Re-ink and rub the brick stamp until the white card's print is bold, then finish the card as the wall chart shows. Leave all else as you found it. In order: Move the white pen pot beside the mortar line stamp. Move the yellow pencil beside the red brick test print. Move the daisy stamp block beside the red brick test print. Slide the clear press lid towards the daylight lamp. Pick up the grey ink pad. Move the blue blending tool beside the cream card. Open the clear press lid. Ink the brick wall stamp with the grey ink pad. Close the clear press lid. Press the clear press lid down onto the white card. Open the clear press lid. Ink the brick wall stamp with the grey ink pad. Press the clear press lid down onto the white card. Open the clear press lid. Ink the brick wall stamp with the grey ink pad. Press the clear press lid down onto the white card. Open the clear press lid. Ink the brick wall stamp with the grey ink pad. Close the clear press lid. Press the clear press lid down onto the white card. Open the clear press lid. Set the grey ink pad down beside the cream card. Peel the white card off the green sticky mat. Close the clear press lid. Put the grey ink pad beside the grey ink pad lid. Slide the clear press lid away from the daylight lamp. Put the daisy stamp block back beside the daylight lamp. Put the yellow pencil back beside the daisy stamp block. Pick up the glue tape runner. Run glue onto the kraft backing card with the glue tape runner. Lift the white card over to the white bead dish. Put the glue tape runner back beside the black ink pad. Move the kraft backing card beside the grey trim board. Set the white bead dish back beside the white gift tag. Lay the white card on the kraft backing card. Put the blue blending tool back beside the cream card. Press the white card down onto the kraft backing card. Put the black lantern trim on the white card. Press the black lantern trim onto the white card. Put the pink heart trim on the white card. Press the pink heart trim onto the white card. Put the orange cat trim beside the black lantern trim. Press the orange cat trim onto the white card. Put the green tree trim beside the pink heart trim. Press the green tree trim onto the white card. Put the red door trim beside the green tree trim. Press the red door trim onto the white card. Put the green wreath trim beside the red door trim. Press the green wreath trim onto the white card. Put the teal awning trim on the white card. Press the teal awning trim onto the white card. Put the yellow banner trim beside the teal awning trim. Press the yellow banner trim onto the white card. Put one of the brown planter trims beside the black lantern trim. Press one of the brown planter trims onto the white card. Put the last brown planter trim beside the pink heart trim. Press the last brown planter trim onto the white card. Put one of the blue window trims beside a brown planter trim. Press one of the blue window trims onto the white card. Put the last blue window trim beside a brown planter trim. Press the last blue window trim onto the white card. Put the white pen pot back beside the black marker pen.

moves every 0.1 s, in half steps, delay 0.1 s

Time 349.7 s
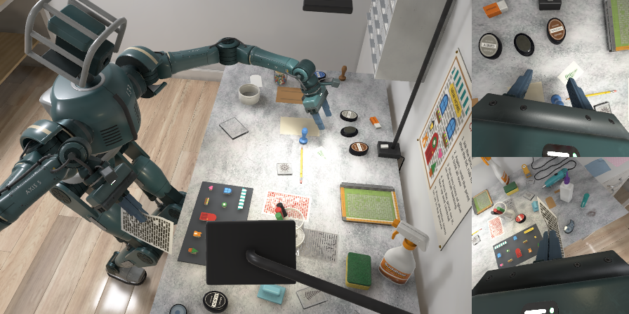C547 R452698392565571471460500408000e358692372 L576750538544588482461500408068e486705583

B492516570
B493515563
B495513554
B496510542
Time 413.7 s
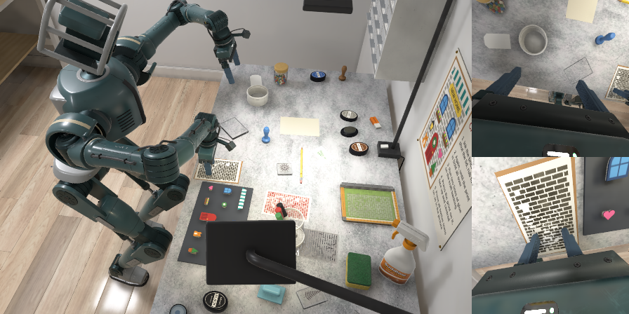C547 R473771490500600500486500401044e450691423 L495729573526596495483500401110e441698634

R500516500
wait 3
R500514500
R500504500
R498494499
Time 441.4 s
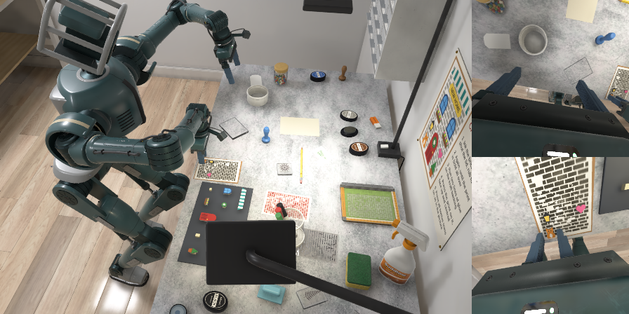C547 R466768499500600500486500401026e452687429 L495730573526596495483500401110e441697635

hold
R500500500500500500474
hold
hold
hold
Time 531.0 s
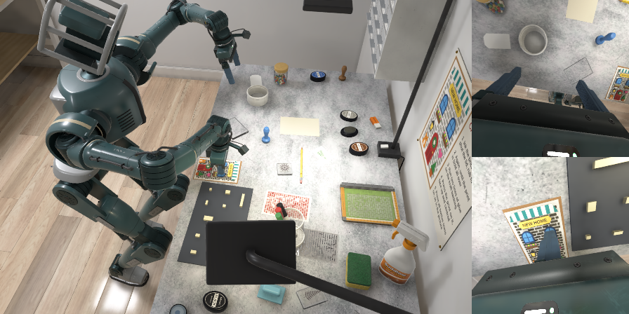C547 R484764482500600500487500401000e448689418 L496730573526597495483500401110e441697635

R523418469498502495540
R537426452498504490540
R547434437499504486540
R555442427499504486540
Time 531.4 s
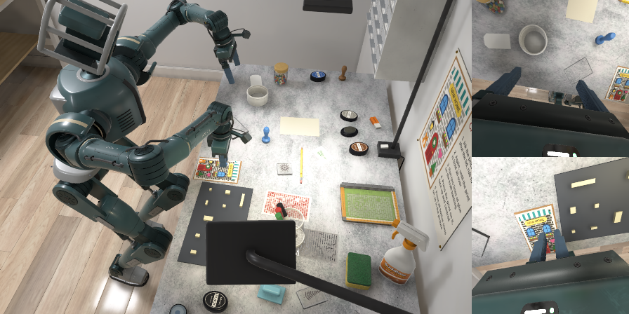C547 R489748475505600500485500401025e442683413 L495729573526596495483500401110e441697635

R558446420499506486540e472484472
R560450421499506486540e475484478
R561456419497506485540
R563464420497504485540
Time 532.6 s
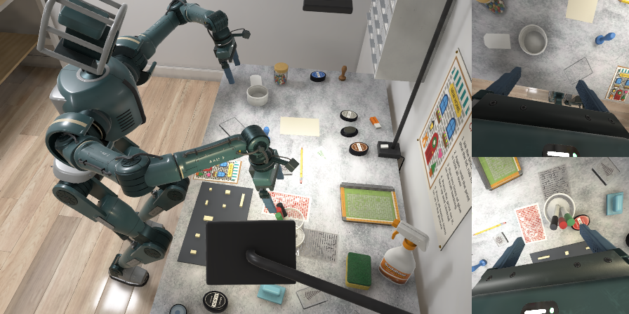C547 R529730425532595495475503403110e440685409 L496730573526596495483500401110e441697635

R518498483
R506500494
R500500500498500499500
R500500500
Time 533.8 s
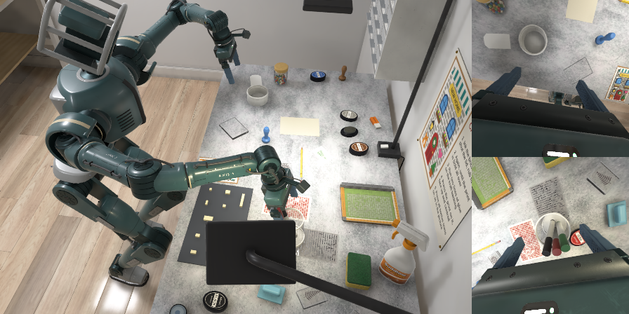C547 R536742419534594494467505406110e443691411 L496730573526596495483500401110e441697635

R506538497
R505538498
R504536500
R503530499
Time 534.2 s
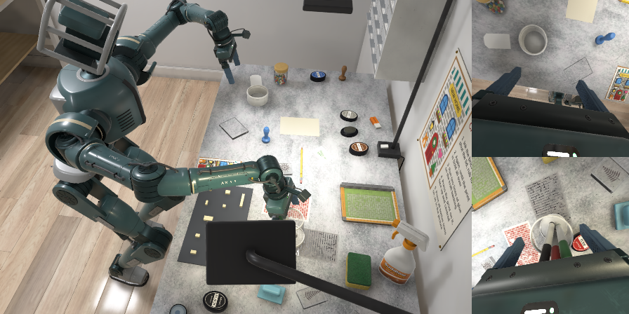C547 R538750419534594494467505406110e444695411 L495730573526596495483500401110e441697635

R501518498
R501506498
hold
R500500500502502501495
hold
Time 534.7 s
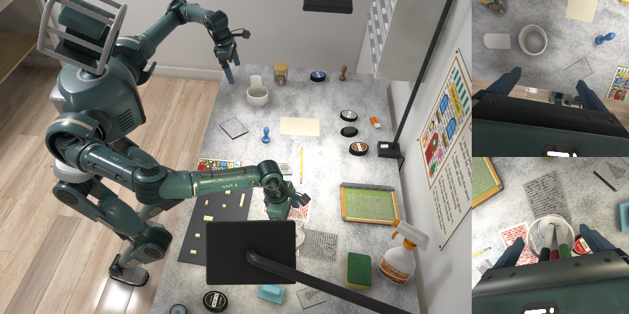C547 R538752419534594494467505406110e445697411 L495730573526596495483500401110e441697635

R500500500500500500500
R500500500500500500495
hold
R500500500500500500495
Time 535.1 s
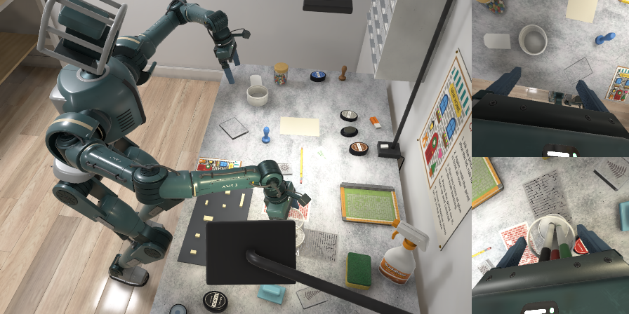C547 R538752419534594494467506406100e445697411 L495730573526596495483500401110e441697635

hold
R500500500500500500495
hold
R500500500500500500495
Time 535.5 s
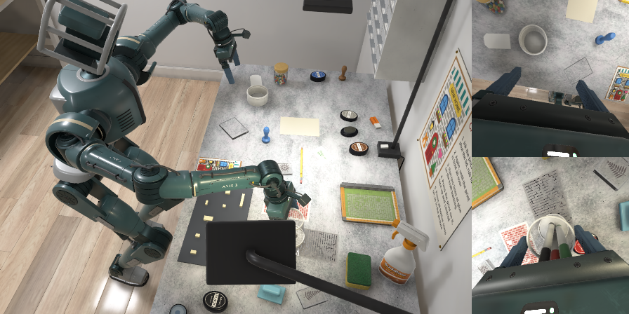C547 R538752419534594494467506406090e445697411 L495730573526596495483500401110e441697635

hold
R500500500500500500495
hold
R500500500500500500495
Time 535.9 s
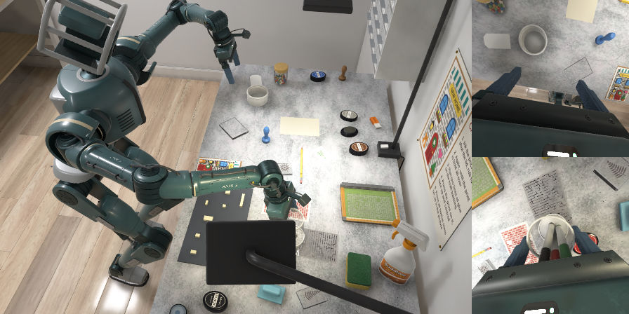C547 R538752419534594494467506406080e445697411 L495730573526596495483500401110e441697635

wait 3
R500500500500500500495
hold
hold
R500476500
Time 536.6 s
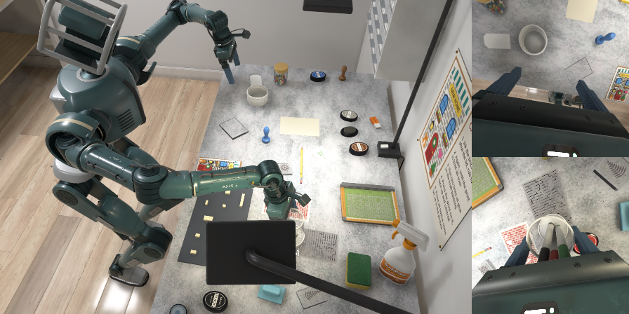C547 R538752419534594494467506406078e445697411 L495730573526596495483500401110e441697635

R499452502
R497434510e497466505
R492440523e497466505
R487458550e495470504
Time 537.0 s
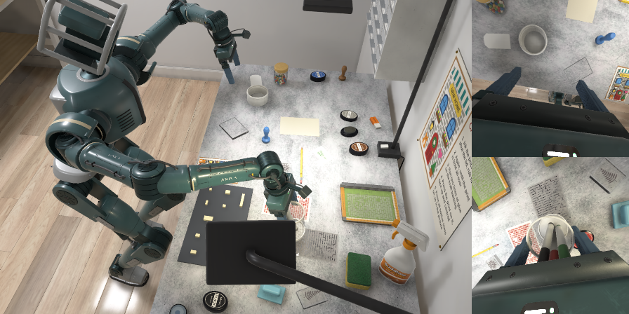C547 R537741421534594494467506406078e444691412 L496730573526596495483500401110e441697635

R480480571499498502500e497476505
R476494584e501482507
R476498587501500503500e504484514
R476500589503500504500e509486518
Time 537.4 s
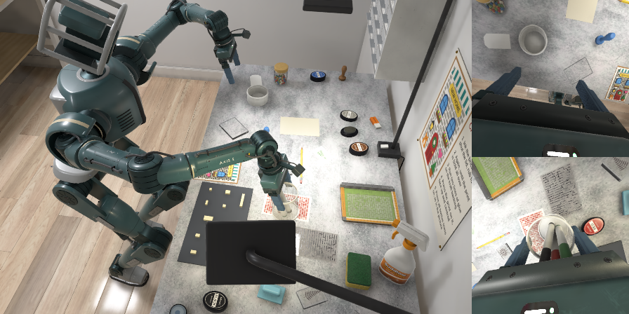C547 R532739437533594494467505406078e444687413 L495730573526596495483500401110e441697635

R476500589e511486522
R476500589501500503500e512488524
R476500587501500503500e514488530
R476498587501500503500e516488533
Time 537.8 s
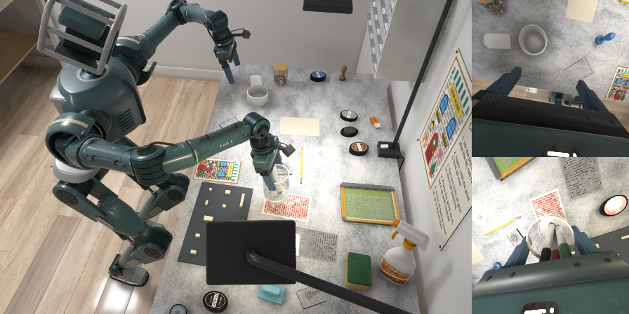C547 R527739456531595495467505406078e446684419 L496730573526596495483500401110e441697635

R476500587501500503500e517490536
R476500587501500503500e517490541
R476500587501500503500e516492542
R476500587501500503500e516492547
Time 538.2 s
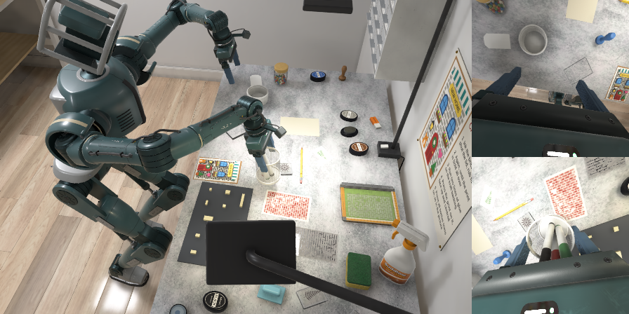C547 R522739474529596495467505406078e450682427 L496730573526597495483500401110e441697635

R476500589e517492550
R476500587501500503500e516494551
R477500585e515496553
R478508579501500503500e514500555
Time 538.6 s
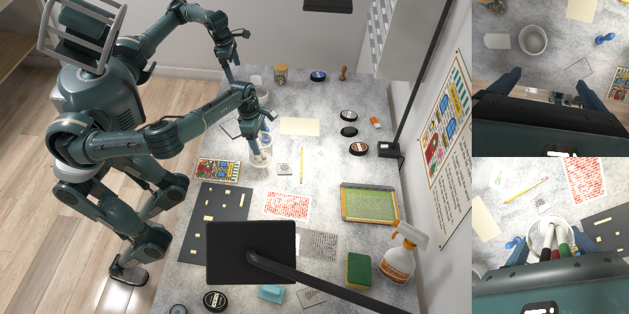C547 R516740495527596495467505406078e453681438 L496730573526596495483500401110e441697635

R481516569
R486528547
R494542524
R499548506
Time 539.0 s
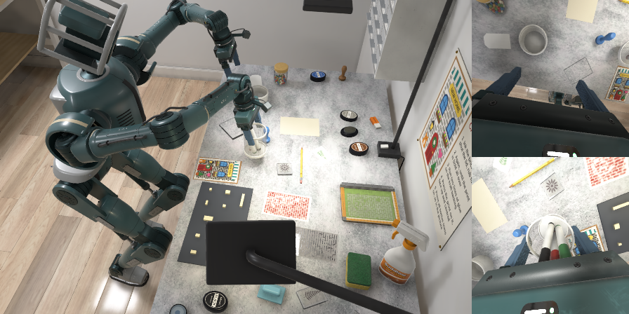C547 R513745503526596495466505406078e455683445 L495730573526596495483500401110e441697635

R499542502
R498524499
hold
R500500500
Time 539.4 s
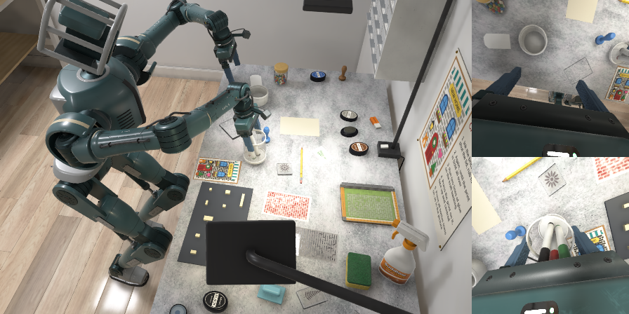C547 R513751503526596496467505406078e456686445 L496730573526596495483500401110e441697635

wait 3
R500500500499500502500
R500502500
R500506500
R500506500
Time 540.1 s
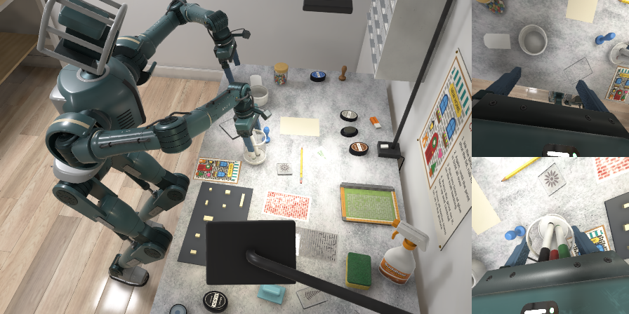C547 R513752503525597495467504406078e456687445 L496730573526596495483500401110e441697635

R498506499
R500506500
R500506500
R500498500
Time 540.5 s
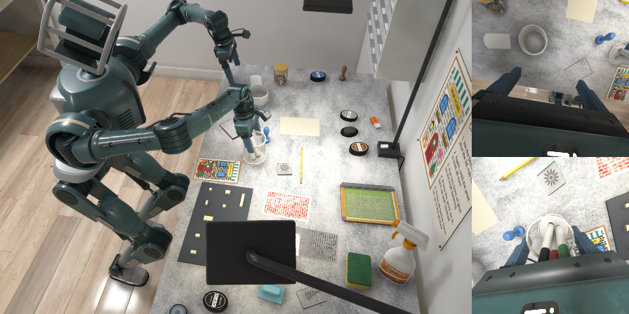C547 R514753503526597495466504406078e456688445 L495730573526596495483500401110e441697635

hold
hold
hold
hold
hold
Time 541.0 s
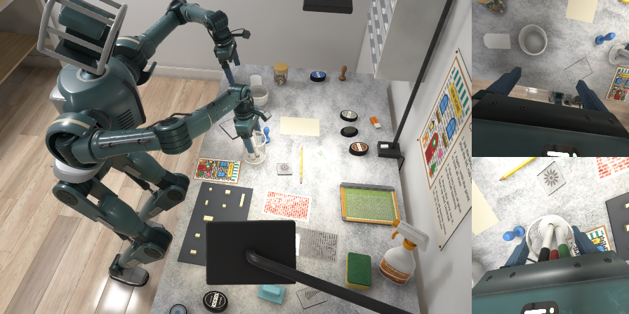C547 R513753503525597495467504406078e456688445 L496730573526596495483500401110e441697635

R500500500500500500526
hold
hold
hold
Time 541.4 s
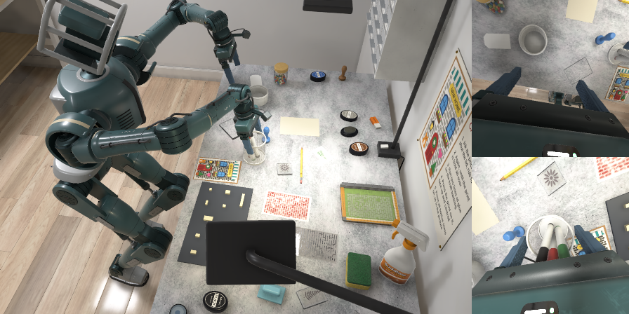C547 R513753503526597495467504406100e456688445 L495730573526596495483500401110e441697635

hold
hold
R500496500
R500474500
R500448500
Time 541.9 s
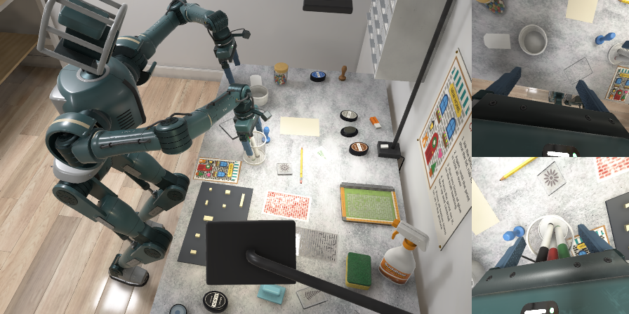C547 R513751503525597495467504406104e456687445 L496730573526596495483500401110e441697635

R500432500
R500424500502500501506
R495424497e488464501
R486430493501500503500e485462494
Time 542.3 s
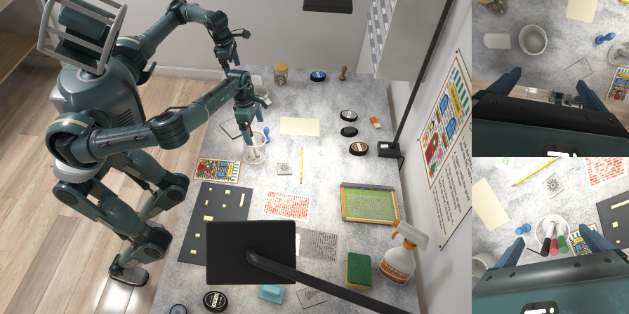C547 R513736503525597496467505406110e454680445 L496730573526596495483500401110e441697635

R458454480501500507500e482470470
R435480468502500513500e481482447
R438496467502500513500e482490448
R454500476502500510500
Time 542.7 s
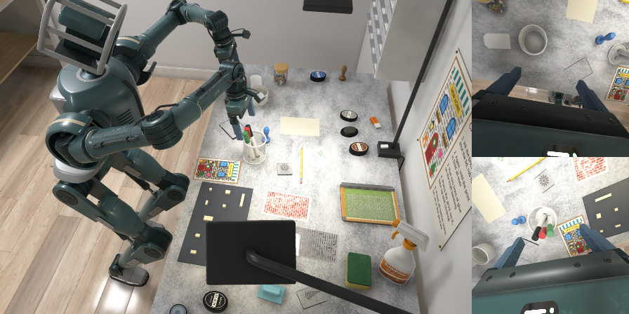C547 R503729498519598497466504406110e450676437 L495730573526596495483500401110e441697635

R473502488
hold
hold
hold
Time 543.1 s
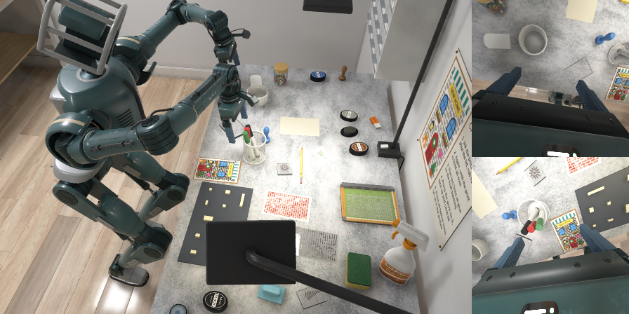C547 R499729496517599497466503406110e449675434 L495730573526596495483500401110e441697635

hold
R483498480500498500500
R466496457499496502500
R451492435501494503500
R438492424500492504500e454494417
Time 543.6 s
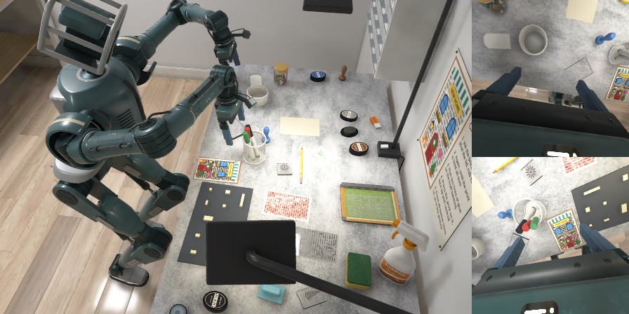C547 R495729490516599497468503405110e445675425 L495730573526596495483500401110e441697635

R433492417499492506500e446496415
R433492417499492506500e441500419
R433492417500492504500
R433492417500492504500
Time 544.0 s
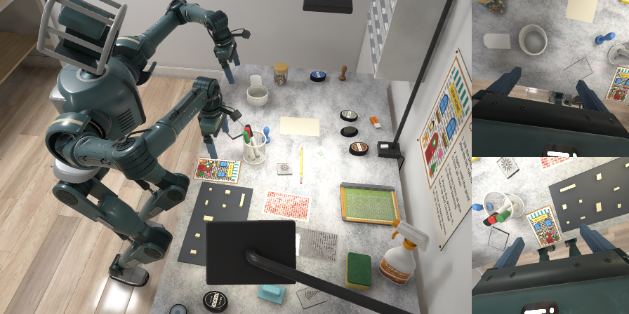C547 R481727473514599498474502403110e433675407 L496730573526596495483500401110e441697635

R431492416499492506500
R433492417499492506500e424518435
R438492424499492506500e425516445
R443494432499494506500
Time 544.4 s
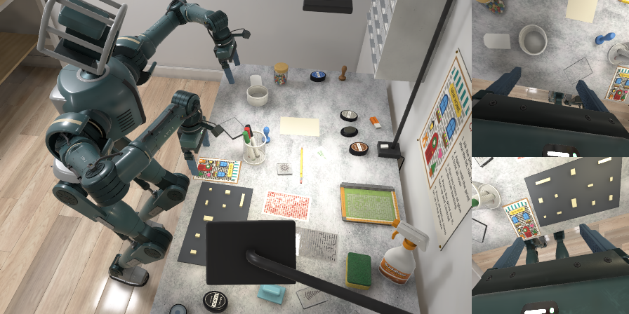C547 R468725455511599499479501402110e417679392 L496730573526596495483500401110e441697635

R457496445500496504500
R470496462499496502500
R485498481
hold
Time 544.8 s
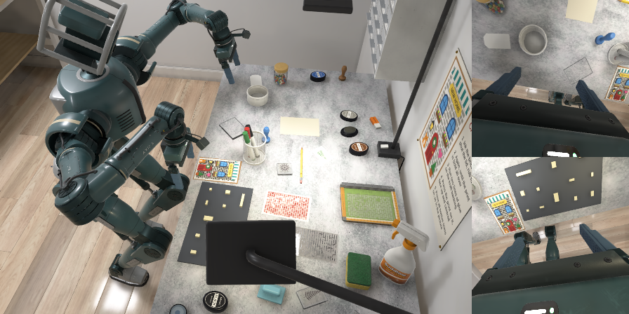C547 R459725445509600499483500401110e409683387 L495730573526596495483500401110e441697635

hold
R500500500
hold
hold
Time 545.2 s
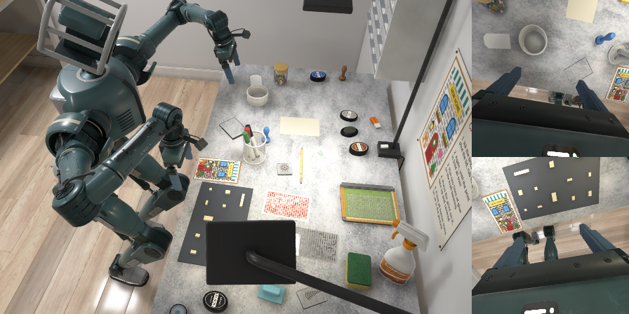C547 R459725444509600498483500401110e409683387 L495730573526596495483500401110e441697635

hold
hold
hold
hold
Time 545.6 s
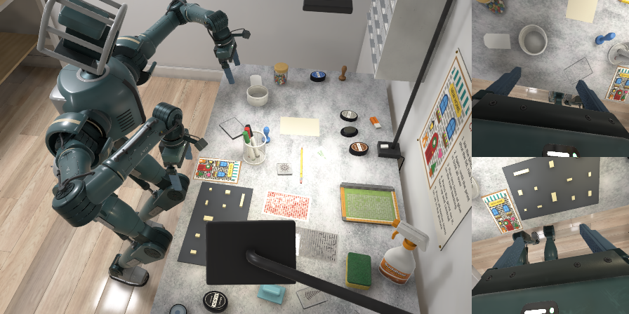C547 R459725444509600498483500401110e409683387 L495730573526596495483500401110e441697635

done
